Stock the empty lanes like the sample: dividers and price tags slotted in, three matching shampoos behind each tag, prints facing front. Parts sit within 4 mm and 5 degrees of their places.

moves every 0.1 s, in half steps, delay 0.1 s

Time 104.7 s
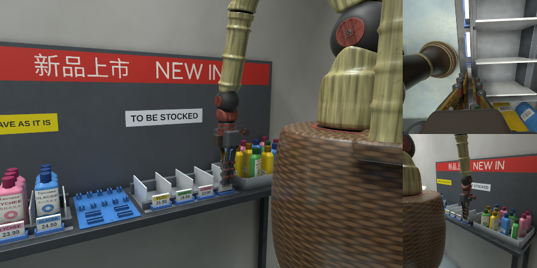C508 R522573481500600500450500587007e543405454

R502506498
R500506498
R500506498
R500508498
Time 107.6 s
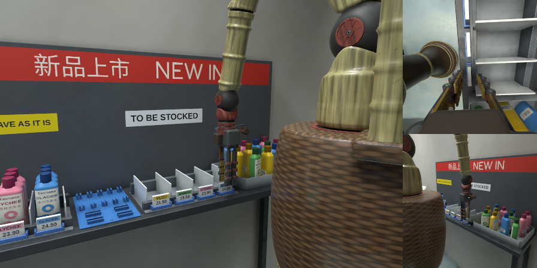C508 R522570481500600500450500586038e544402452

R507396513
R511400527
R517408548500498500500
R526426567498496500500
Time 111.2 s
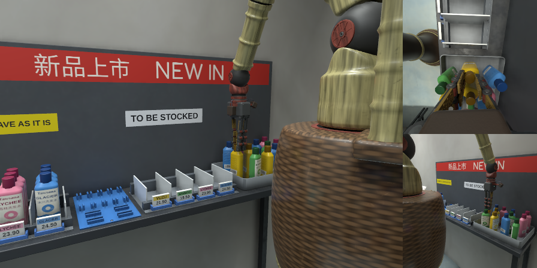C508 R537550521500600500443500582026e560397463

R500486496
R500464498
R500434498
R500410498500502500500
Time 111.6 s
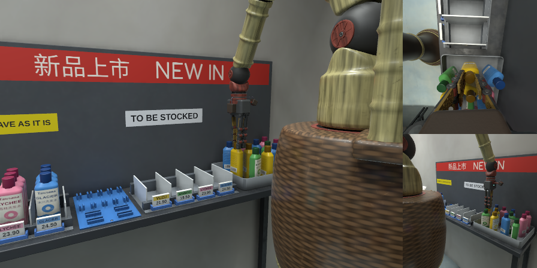C508 R537546521500600500443500582025e560395461

R487402491500510500500
R464408478500522500500
R437430466500534500500
R416454456500546500500
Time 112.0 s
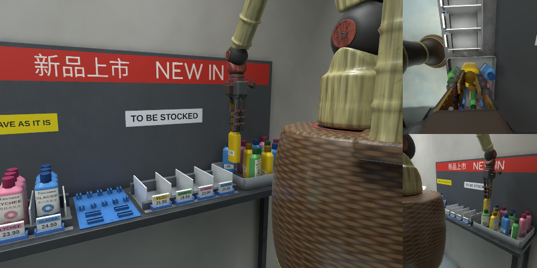C508 R530526517500600501456499590025e561383449

R405476449498552500500
R403486448500554502500
R405494449500554502500
R407496447500554502500
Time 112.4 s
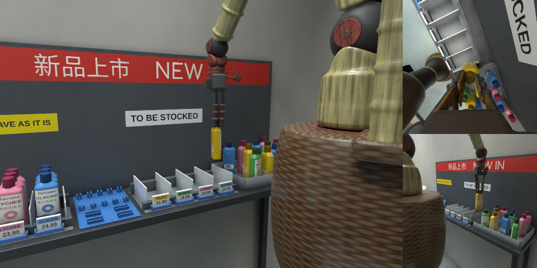C508 R510524507501600500493500600025e553382444

R405496447500556502500
R405494447500556502500
R405496447500554502500
R405496447500554502500
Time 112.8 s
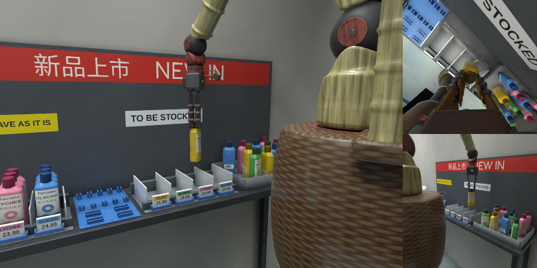C508 R490524496501600500532500595025e543384439

R403496448500556502500
R405496449500556502500
R407498449500554502500
R406502451502554502500
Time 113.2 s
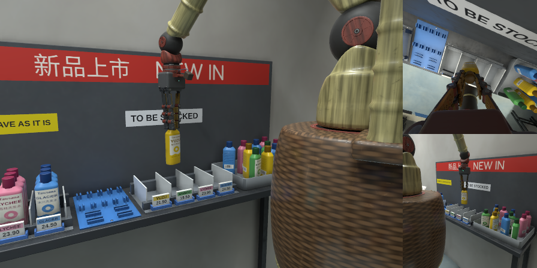C508 R469524485501600500567499574025e533387436

R416514454500550502500
R429526461500542504500
R454540475500528504500
R481548490
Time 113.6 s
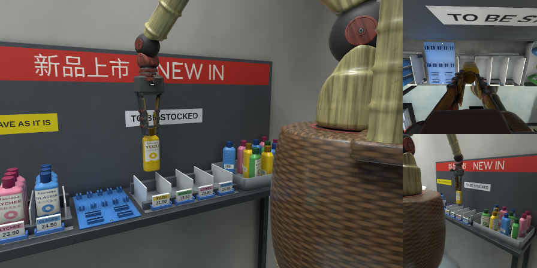C508 R453530477500600500586499551025e523393434

R502546500
R506534503500500502500
R504518500
R504508498
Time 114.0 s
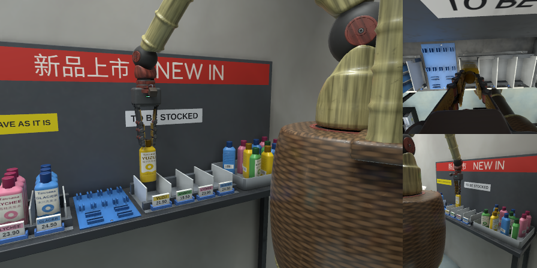C508 R453538477500600500587500550025e520398436

R502500500
hold
hold
hold
R504494500
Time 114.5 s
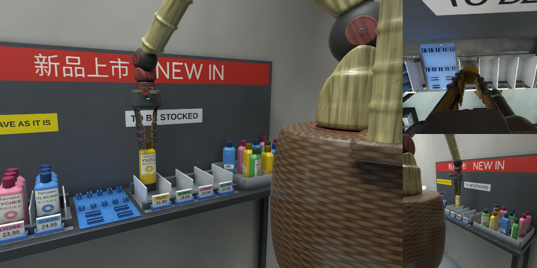C508 R453539477500600500586500550025e520398436

hold
R506494501
R506494503
hold
hold
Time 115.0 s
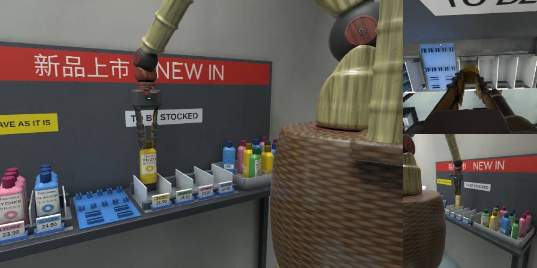C508 R453538477500600500586500550025e520398436

hold
R502508500
R502522500
R502534500
R500534500
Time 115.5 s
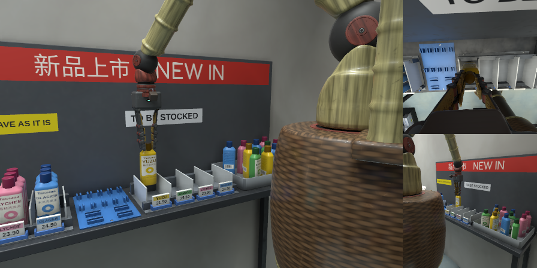C508 R453541477500600500586500550025e519400436

R502530500
R504522500
R504514498
R504508498
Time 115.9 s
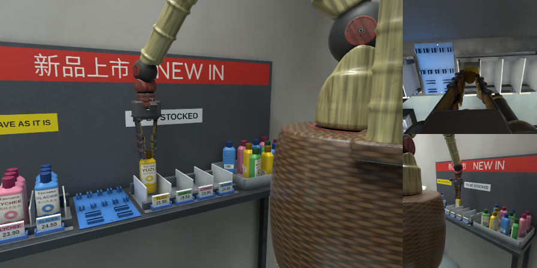C508 R453549477500600500586500550025e516405438

hold
R504498500
hold
hold
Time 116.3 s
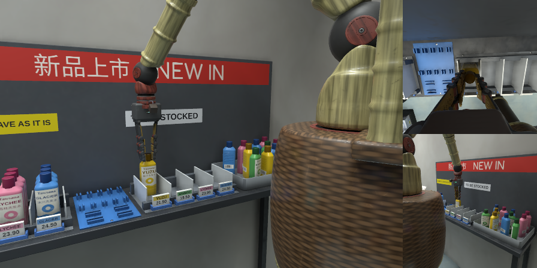C508 R453550477500600500586500550025e516405438

R504500500500500500512
hold
hold
hold
hold
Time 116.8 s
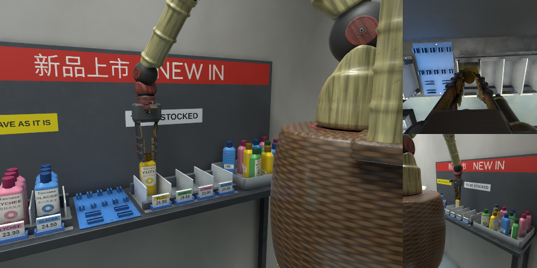C508 R453550477500600500586500550037e516405438

hold
R502482500
R504462500500498500500
R519448508500492500500
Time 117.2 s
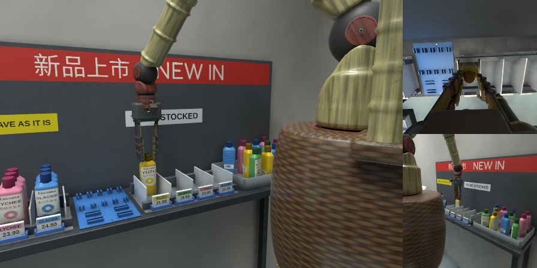C508 R453547477500600500586500551038e517403438

R553450517500482500500
R582462528500474500500
R599476536500468500500
R603490538500466498500
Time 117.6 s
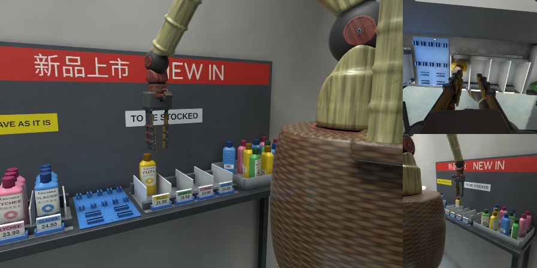C508 R465540481499600501578500562038e524396438

R603496536500464498500
R603498536500464498500
R605498536500464498500
R605496536500464498500
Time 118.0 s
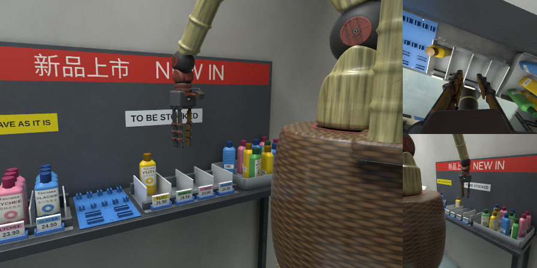C508 R489539490499600500557500582038e538390442

R605496536500464498500
R605496536500464498500
R603496536500464498500
R603496536500462498500
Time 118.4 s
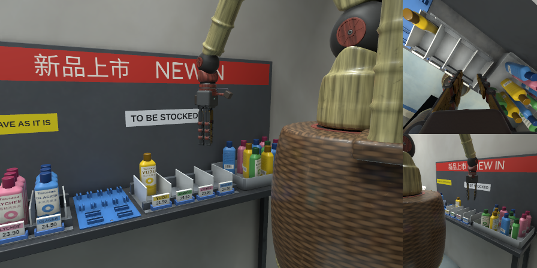C508 R508539497499600500536500593038e547388445

R603498536500462498500
R603498536500464498500
R603498536502464498500
R603496536502464498500
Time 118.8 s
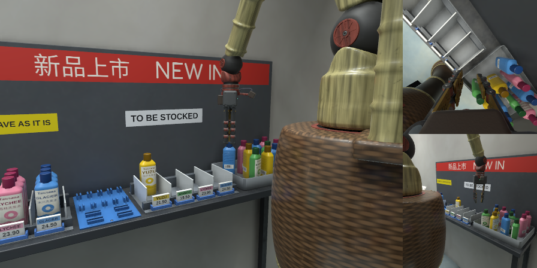C508 R532539506499600500507500600038e560386450

R603496534500464498500
R603498534500464498500
R603498534502464498500
R595500531502466498500
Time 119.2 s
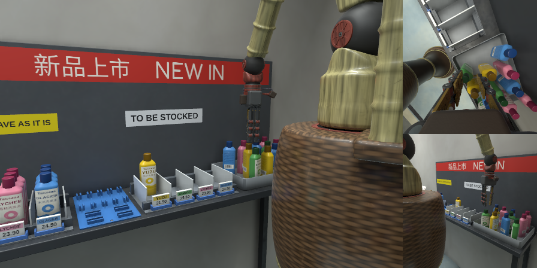C508 R554539514499600500481500598038e571386453

R582500526500470498500
R560504520500478498500
R537510514500488498500
R516512506502494498500
